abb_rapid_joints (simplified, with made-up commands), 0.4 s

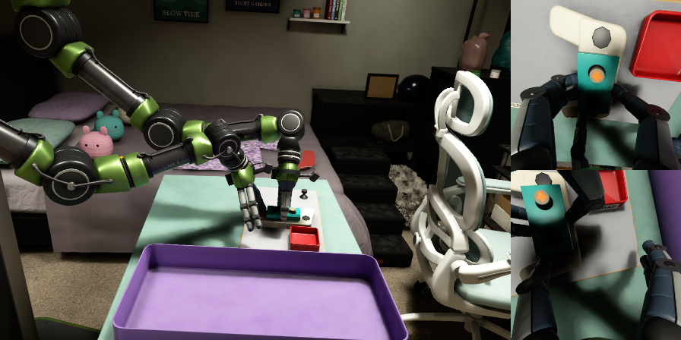R joints -40 42 61 12 -68 114, 653 209 860, 45 -15 -88, 5 -98 19, 126, tips 0 -75 145, 12 74 147, -12 74 147. L joints 9 45 57 36 -100 96, 713 272 851, -1 8 -100, 15 -99 -8, 43, tips 0 29 144, 12 -31 146, -12 -31 146. Torso joints 543. Base. Camera 829 -690 1399, -19 89 -41, 97 23 5
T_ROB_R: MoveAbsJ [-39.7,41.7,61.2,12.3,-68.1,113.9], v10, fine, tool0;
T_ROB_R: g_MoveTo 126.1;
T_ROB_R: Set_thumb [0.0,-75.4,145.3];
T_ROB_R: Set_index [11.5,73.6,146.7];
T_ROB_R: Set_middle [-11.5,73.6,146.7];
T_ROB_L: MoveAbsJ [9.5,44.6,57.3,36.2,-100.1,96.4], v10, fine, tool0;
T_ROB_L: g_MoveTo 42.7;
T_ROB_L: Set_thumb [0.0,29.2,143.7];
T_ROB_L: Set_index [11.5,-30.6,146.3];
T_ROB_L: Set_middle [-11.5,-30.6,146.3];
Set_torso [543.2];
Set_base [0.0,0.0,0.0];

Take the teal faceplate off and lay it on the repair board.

T_ROB_R: MoveAbsJ [-40.7,43.6,55.4,8.5,-67.1,115.3], v60, fine, tool0;
T_ROB_R: Set_thumb [0.0,-75.9,144.8];
T_ROB_L: MoveAbsJ [9.0,44.9,57.4,34.7,-100.2,96.8], v20, fine, tool0;
T_ROB_L: g_MoveTo 27.8;
T_ROB_L: Set_thumb [0.0,-14.1,120.0];
T_ROB_L: Set_index [11.5,7.3,130.2];
T_ROB_L: Set_middle [-11.5,7.4,130.2];
Set_torso [542.2];
Set_base [0.0,0.1,0.0];
